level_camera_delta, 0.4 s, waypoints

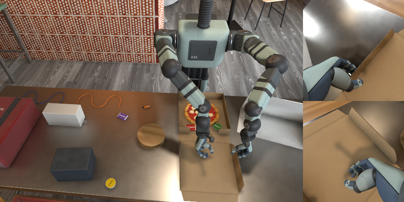R 253 991 606, 66 72 -21, -74 66 -10, 19, tips 13 23 104, 20 57 106, 5 53 105, -8 34 56. L 377 973 591, -63 77 -3, -77 -63 12, 22, tips 13 -23 104, 18 -57 106, 3 -57 105, -10 -56 102. Base. Camera 1016, -3 71 71, 100 4 0

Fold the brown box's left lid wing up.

R501512503501500498511t500500500i500499499m499525503r500500500 L467499501500501502491t500501500i499511497m501507498r501502499
